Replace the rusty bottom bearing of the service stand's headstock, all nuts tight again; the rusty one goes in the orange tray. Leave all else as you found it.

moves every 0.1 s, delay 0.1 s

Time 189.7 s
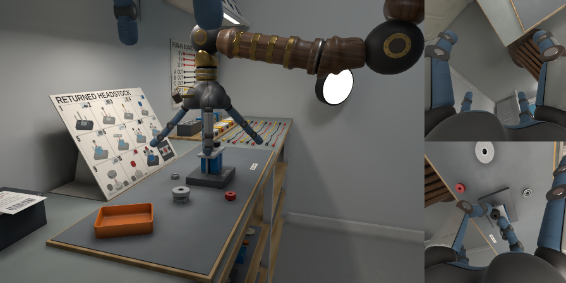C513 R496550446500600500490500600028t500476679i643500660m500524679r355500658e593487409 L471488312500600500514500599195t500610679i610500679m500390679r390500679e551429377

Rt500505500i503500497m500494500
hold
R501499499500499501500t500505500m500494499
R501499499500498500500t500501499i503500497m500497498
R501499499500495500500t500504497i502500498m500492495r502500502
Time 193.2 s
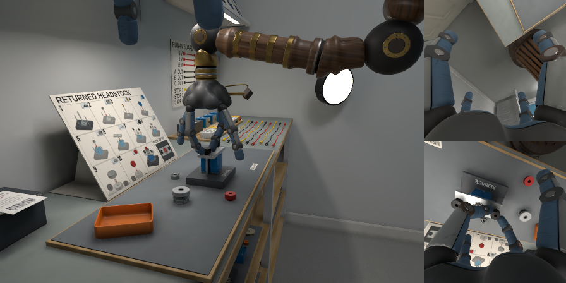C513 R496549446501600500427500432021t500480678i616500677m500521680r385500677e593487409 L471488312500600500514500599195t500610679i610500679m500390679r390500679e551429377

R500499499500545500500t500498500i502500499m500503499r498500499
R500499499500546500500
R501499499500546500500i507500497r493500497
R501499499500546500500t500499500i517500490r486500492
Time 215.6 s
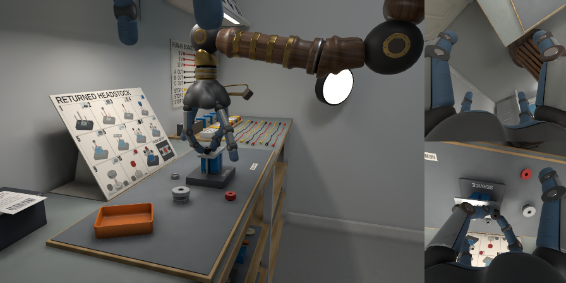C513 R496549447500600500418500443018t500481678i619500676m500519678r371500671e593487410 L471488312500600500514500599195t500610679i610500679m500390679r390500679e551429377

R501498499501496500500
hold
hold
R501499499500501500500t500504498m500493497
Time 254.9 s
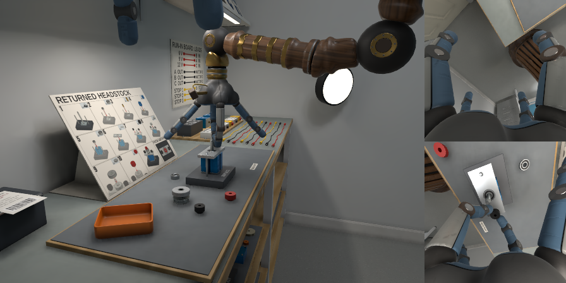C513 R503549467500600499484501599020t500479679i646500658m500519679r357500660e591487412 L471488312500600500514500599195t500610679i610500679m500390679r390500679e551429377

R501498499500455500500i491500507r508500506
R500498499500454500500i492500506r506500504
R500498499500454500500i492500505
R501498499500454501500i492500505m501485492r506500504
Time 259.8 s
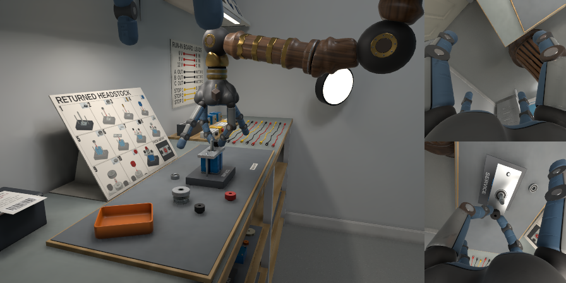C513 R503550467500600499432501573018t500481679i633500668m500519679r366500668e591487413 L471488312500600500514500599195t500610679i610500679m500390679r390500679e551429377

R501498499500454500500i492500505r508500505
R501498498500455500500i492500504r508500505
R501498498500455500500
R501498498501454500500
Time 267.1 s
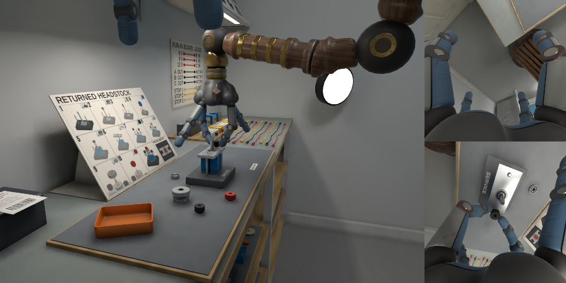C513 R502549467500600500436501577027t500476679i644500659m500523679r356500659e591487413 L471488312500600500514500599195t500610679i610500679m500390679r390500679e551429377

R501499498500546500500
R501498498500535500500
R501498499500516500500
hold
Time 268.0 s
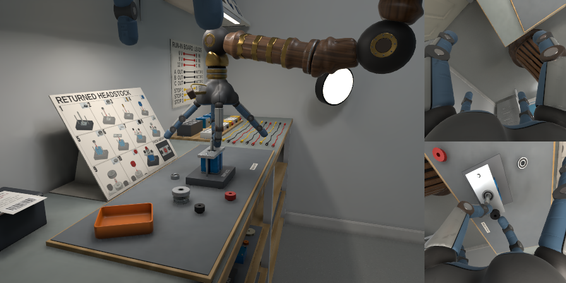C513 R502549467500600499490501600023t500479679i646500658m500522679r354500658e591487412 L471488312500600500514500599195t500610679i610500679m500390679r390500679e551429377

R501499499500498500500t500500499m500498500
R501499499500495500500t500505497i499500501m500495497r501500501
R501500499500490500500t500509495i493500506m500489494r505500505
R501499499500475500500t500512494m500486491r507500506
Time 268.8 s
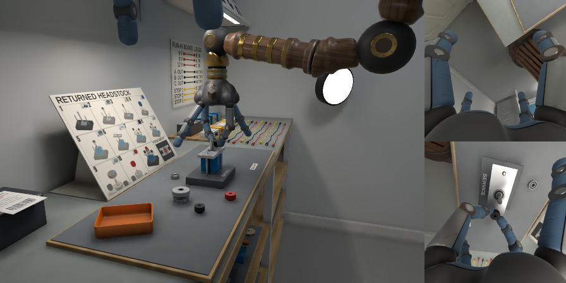C513 R502550467500600499432501573018t500481679i635500666m499519678r368500669e591487413 L471488312500600500514500599195t500610679i610500679m500390679r390500679e551429377

R501498499500455500500i492500505
R500498499500455500500i492500505
R500498499500454500500i492500505m503487493
R501498499501454500500i492500504
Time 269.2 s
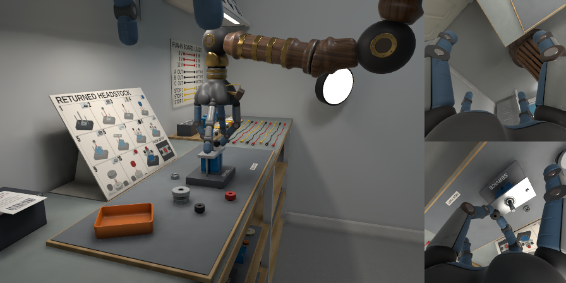C513 R502549467500600499401500511018t500481679i625500673m499519678r373500672e591487413 L471488312500600500514500599195t500610679i610500679m500390679r390500679e551429377

R501499499501454500500
R501498499500454500500
R501498499500455500500i497500501r498500499
R500499499500465500500
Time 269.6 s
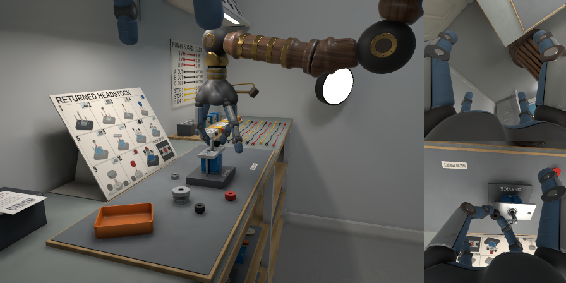C513 R503549467501600500418500443018t500482678i618500676m499519678r373500672e591487413 L471488312500600500514500599195t500610679i610500679m500390679r390500679e551429377

R501498499500483500500
hold
hold
Rt500507497m502490495
R501499498501502500500t500502499m501496498
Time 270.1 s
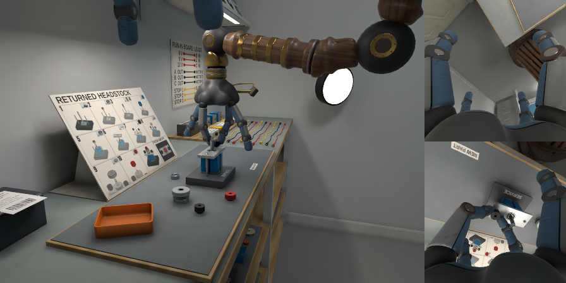C513 R503549467501600500433500426018t500482678i616500677m500519678r371500671e591487413 L471488312500600500514500599195t500610679i610500679m500390679r390500679e551429377

R501499498501505500500t500499500m500501500
R501499499500510500500m500501500
R501499499500525500500t500499499m500502499
R500499499500539500500t500498499m500502499
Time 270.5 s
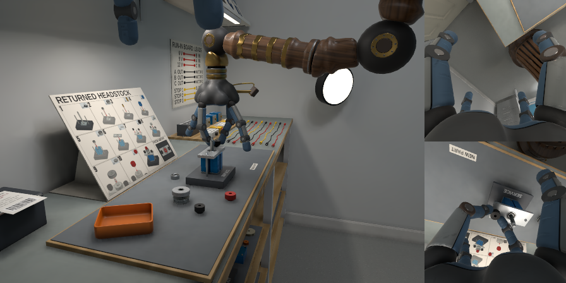C513 R503549467501600500427501432022t500480679i616500677m499521679r371500671e591487413 L471488312500600500514500599195t500610679i610500679m500390679r390500679e551429377

R500499499500545501500
R501499499500546501500t500499500m500500501
R502499499500546500500
R501498499500546500500t500499500i514500492m500500501r492500494
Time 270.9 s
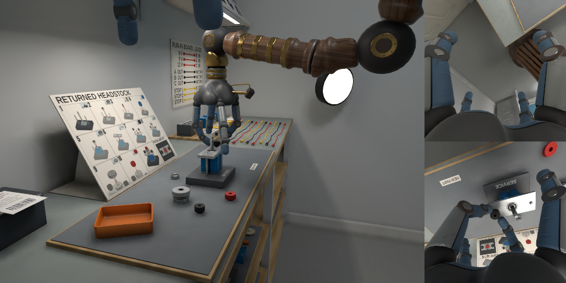C513 R502549467500600500401500490025t500478678i616500677m500523678r371500671e591487413 L471488312500600500514500599195t500610679i610500679m500390679r390500679e551429377

R501499499500546500500i520500489r488500491
R501499499500546500500i520500488m500501500r488500490
R501499499500545500500t500499501i516500489r491500492
R501499499500545501500i510500492r494500495
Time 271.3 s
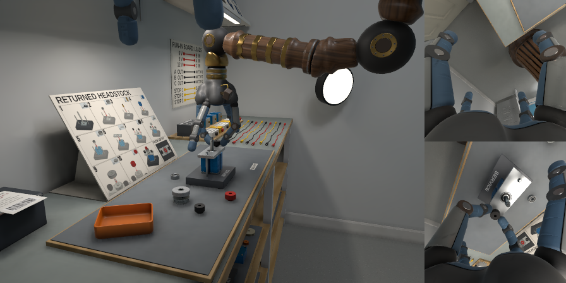C513 R502549467501600500418501558026t500477678i634500667m500523679r361500664e591487413 L471488312500600500514500599195t500610679i610500679m500390679r390500679e551429377

R501499499500546501500i506500495r496500496
R501499498500546500500i503500497r498500498
R501498498500535500500i502500498
R501499499500516500500
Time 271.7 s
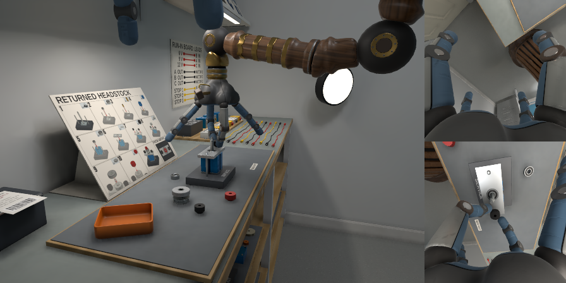C513 R502549467500600500476500597028t500476679i644500659m500523679r355500658e591487412 L471488312500600500514500599195t500610679i610500679m500390679r390500679e551429377

hold
hold
hold
Rt500506500m500495500
hold
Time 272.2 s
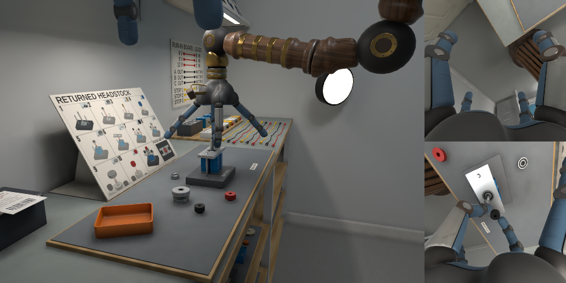C513 R502549467500600499490501599028t500476679i646500658m500523679r355500658e591487412 L471488312500600500514500599195t500610679i610500679m500390679r390500679e551429377

R501498499500499500500t500506500m500495500
R501498499500498500500t500502499m500499499
R501499499500496500500t500505497i499500501m500493496r501500501
R501499499500490501500t500509495i494500505m501488493r505500505
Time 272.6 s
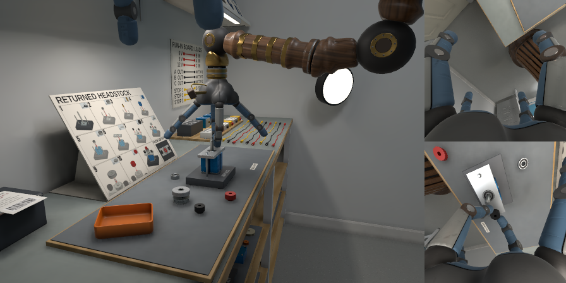C513 R503549467500600499489501599020t500481680i646500658m500520680r355500658e591487412 L471488312500600500514500599195t500610679i610500679m500390679r390500679e551429377

R501499499500475501500t500511494i492500506m501484492r508500506
R501498499500461500500i492500506m501486492r508500506
R500498499501455500500i492500506r508500506
R500498499501454500500i492500505r508500505
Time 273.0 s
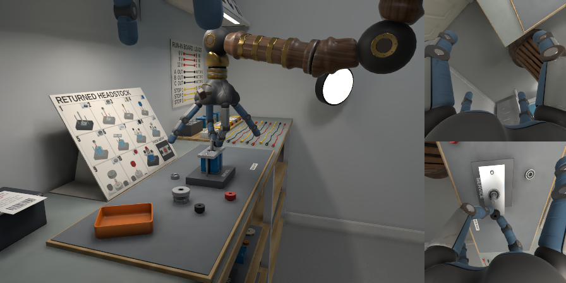C513 R503549467500600499453501588017t500482679i638500663m499519678r362500664e591487412 L471488312500600500514500599195t500610679i610500679m500390679r390500679e551429377

R501498499500454500500i492500505r508500505
R501498499500455500500i492500505r508500505
R501498499500455500500i493500504m502486493r508500505
R501498499500454500500i493500504r508500505
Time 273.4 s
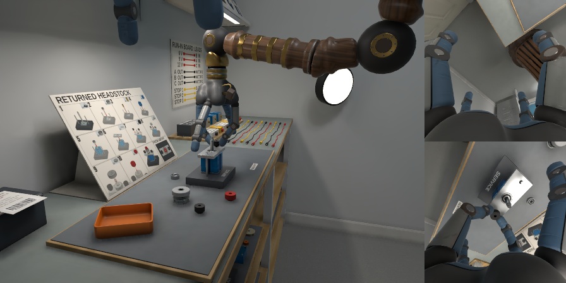C513 R502549467500600499407500537017t500482679i629500670m499519678r371500670e591487413 L471488312500600500514500599195t500610679i610500679m500390679r390500679e551429377

R500498499501454500500i493500504r509500504
R500498499501454500500i494500503r508500504
R501498499500454500500i494500503
R501498499500455500500
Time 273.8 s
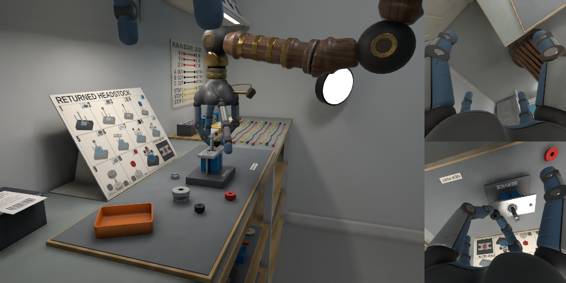C513 R502549467501600500406500467017t500482679i620500675m499518678r382500676e591487413 L471488312500600500514500599195t500610679i610500679m500390679r390500679e551429377

R501498499500465500500
R501498499500484500500
hold
R500498499501500500500
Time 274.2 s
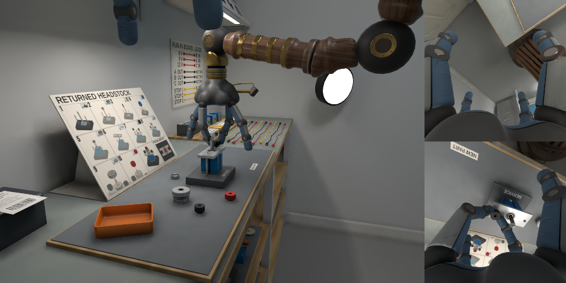C513 R503549467501600500433500426017t500482679i617500676m499519679r384500677e591487413 L471488312500600500514500599195t500610679i610500679m500390679r390500679e551429377

hold
hold
Rt500505497m501493496
R501498499500501500500t500499500m499500500
R501498499500504500500m500501500
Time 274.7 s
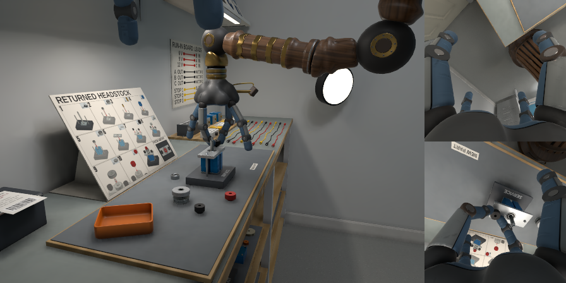C513 R502549467501600500433501426017t500482679i616500676m500519679r384500677e591487413 L471488312500600500514500599195t500610679i610500679m500390679r390500679e551429377

R501499499500510500500t500499500m500501500
R501499499500525501500t500498500m500502500
R501499499500539501500t500498499m500503499
R501499498500545500500t500497499
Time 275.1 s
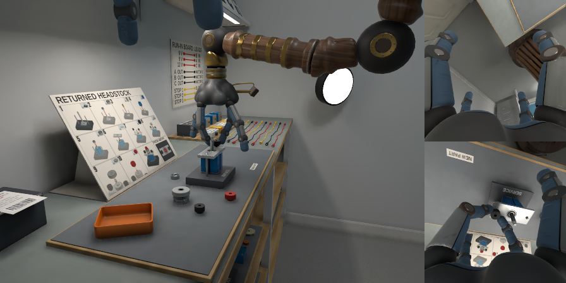C513 R502549467500600500419500441022t500479679i616500676m500521679r384500677e591487413 L471488312500600500514500599195t500610679i610500679m500390679r390500679e551429377

R501499498500546500500t500498500
R501499499500546500500i511500495r489500494
R501499499500546500500i520500489r483500491
R501499499500546500500i520500488m500500501r483500490
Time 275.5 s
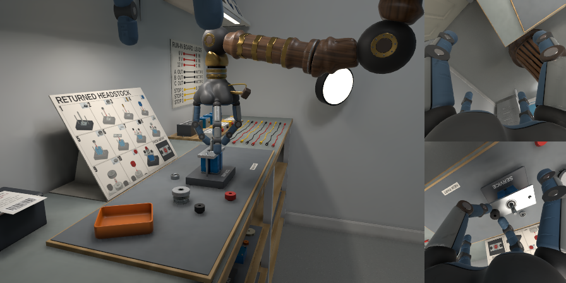C513 R502549467500600500400500507027t500476679i619500675m500523678r382500676e591487413 L471488312500600500514500599195t500610679i610500679m500390679r390500679e551429377

R501499499500546500500i516500489r484500489
R501499499500546500500i510500492r486500490
R501499499500546500500i506500494r490500492
R501499499500546501500i503500497
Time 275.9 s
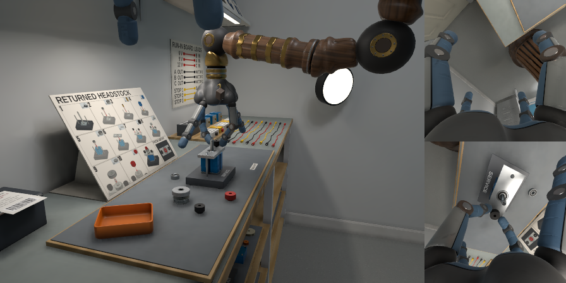C513 R502549467501600500430501571028t500476679i643500661m500524679r360500662e591487413 L471488312500600500514500599195t500610679i610500679m500390679r390500679e551429377

R501499499500546501500i503500497r498500498
R502499499500535500500i503500497
R501498499500516500500r499500499
Ri503500497
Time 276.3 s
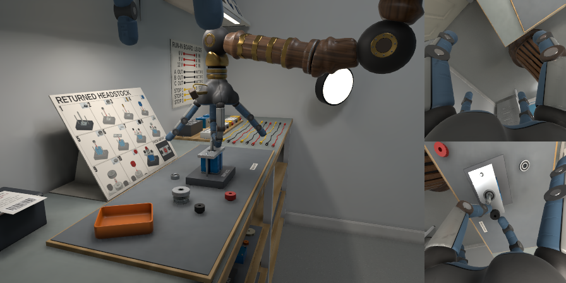C513 R502549467500600500487500599028t500476679i640500663m500523679r355500658e591487412 L471488312500600500514500599195t500610679i610500679m500390679r390500679e551429377

R501499499i507500494
Ri507500494
Rt500506500m500494500
hold
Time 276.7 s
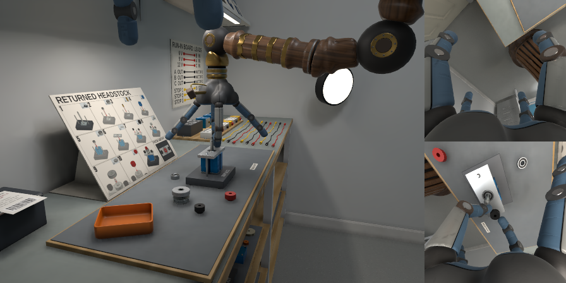C513 R502549467500600500490500600028t500476679i643500660m500523679r354500657e591487412 L471488312500600500514500599195t500610679i610500679m500390679r390500679e551429377

R501499499500499500500t500506500m500494500
Rt500502499m500498499
R501499499500497500500t500505497i499500501m500493496r502500502
R501499499500493500500t500509495i495500504m500487493r506500505
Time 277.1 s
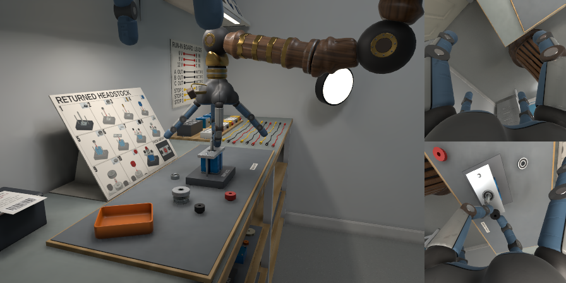C513 R502549467500600499489501599019t500481680i646500658m500519680r354500657e591487412 L471488312500600500514500599195t500610679i610500679m500390679r390500679e551429377

R501499499500483500500t500511494i491500507m500484491r508500506
R501499499500468500500i492500506r508500506
R501498499500457500500t500511494i492500506m501485492r508500506
R501498499500454500500i492500506r508500505
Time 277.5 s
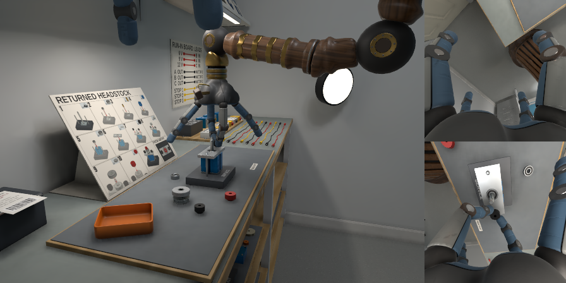C513 R502549467500600499462501592017t500482679i638500664m499518679r362500664e591487413 L471488312500600500514500599195t500610679i610500679m500390679r390500679e551429377

R501498499500454500500i492500505r508500505
R501498499501454501500i492500505r508500505
R501499499501454501500i492500505r508500504
R501498499500455500500i491500505r508500504
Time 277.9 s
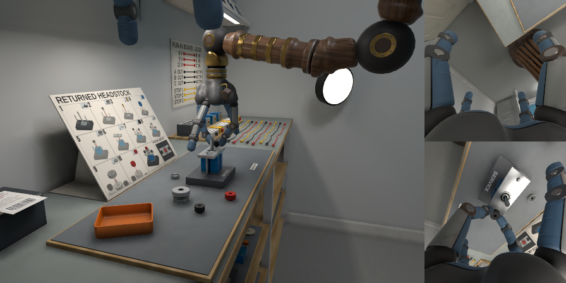C513 R502549467500600500410500545017t500482679i628500671m499518679r372500670e591487413 L471488312500600500514500599195t500610679i610500679m500390679r390500679e551429377

R500498499500455499500r506500504
R500499499500454500500
R501499499500454500500i496500501r505500503
R501499499501454500500
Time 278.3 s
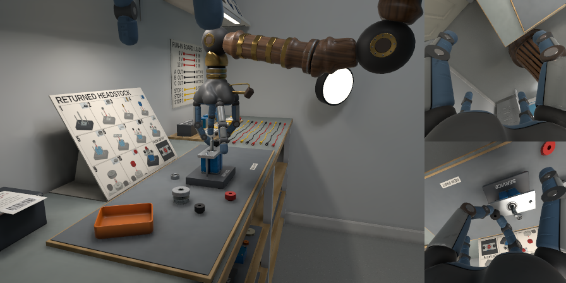C513 R502549467500600499403500476017t500482679i620500675m500518679r379500675e591487413 L471488312500600500514500599195t500610679i610500679m500390679r390500679e551429377

R501498498501458500500i497500501r504500502
R501496498500474500500
R501495499
R501496499
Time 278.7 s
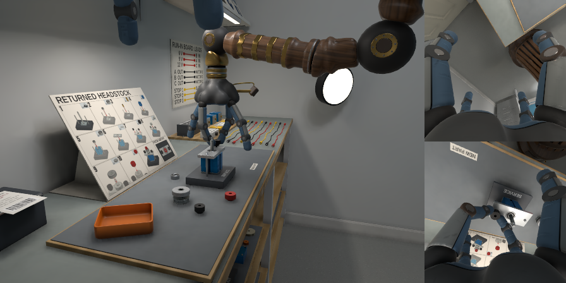C513 R503549467501600500432500426017t500482679i616500677m500518679r384500677e591487413 L471488312500600500514500599195t500610679i610500679m500390679r390500679e551429377

hold
hold
R501487499
R501475499
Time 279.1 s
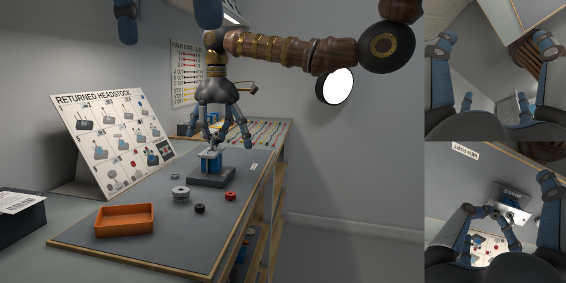C513 R503548467501600500433500426017t500482679i615500677m500518679r384500677e591487413 L471488312500600500514500599195t500610679i610500679m500390679r390500679e551429377

R502467503500501500500
R504469508500503500500
R509494520500505500500
R513523531500507499500
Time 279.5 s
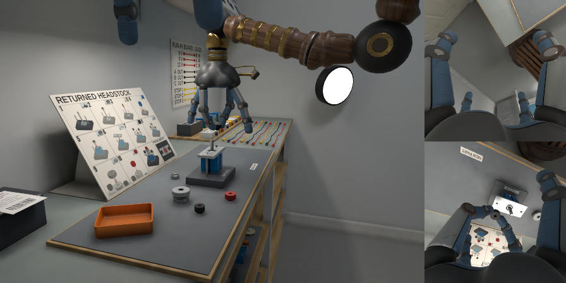C513 R503536469500600500431500427017t500482679i615500677m500518679r385500677e590486414 L471488312500600500514500599195t500610679i610500679m500390679r390500679e551429377

R514537536500507499500
R514538535500507500500
R514537532501507501500
R513534529501507501500
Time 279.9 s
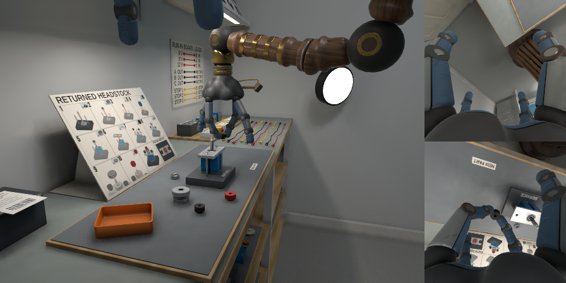C513 R509549484501600499424500435017t500482679i615500677m500518679r385500677e588486417 L471488312500600500514500599195t500610679i610500679m500390679r390500679e551429377

R511532523501508500500
R508530516501507500500
R504526509501505501500
R502522504502503501500
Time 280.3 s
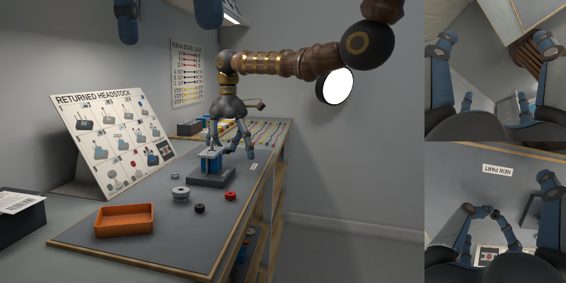C513 R513563494501600499418500443017t500482679i615500677m500518679r385500677e585485421 L471488312500600500514500599195t500610679i610500679m500390679r390500679e551429377

R502516500
R502509499
R501504499
hold
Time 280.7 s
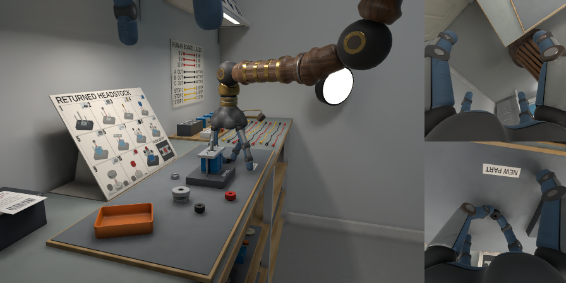C513 R513572496501600500416500446017t500482679i615500677m500518679r385500677e584485421 L471488312500600500514500599195t500610679i610500679m500390679r390500679e551429377

hold
Rt500508496m500488494
Rt500503499m500496498
Rt500499500m500501500
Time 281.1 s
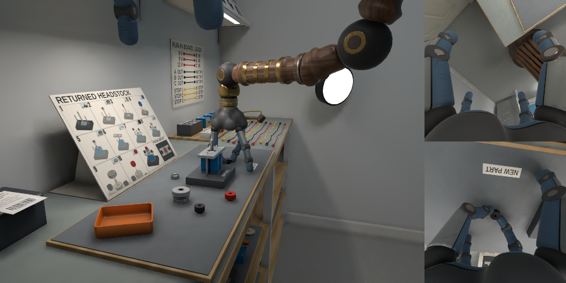C513 R513572496500600500416501446017t500482679i615500677m500518679r385500677e584484421 L471488312500600500514500599195t500610679i610500679m500390679r390500679e551429377

Rt500499500m500501500
Rt500498500m500502500
Rt500498500m500502500
Rt500495499i506500497m500506499r494500497
Rt500490499i518500491m500510499r483500491
Rt500486500i520500488m500515500r480500488
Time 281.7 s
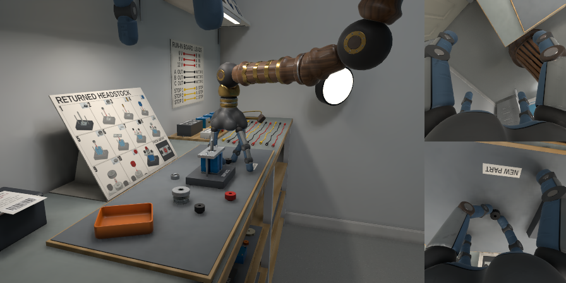C513 R513573496500600500416501446025t500477679i617500676m500522679r383500677e584485421 L471488312500600500514500599195t500610679i610500679m500390679r390500679e551429377

Rt500484500i518500488m500517500r484500489
Rt500488500i513500490r486500489
Ri509500493m500508500r490500492
Ri505500496r493500495
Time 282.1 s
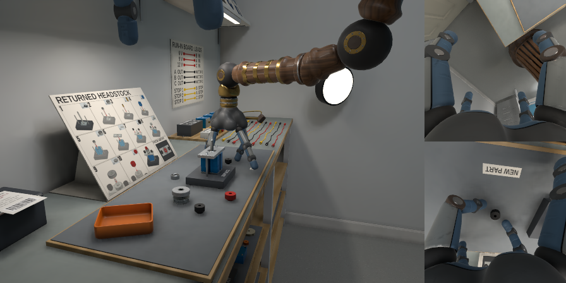C513 R513572496500600500416501446060t500459679i640500662m500539678r361500663e584485421 L471488312500600500514500599195t500610679i610500679m500390679r390500679e551429377

Ri503500497
R501497499r499500499
R501489499
R501478499
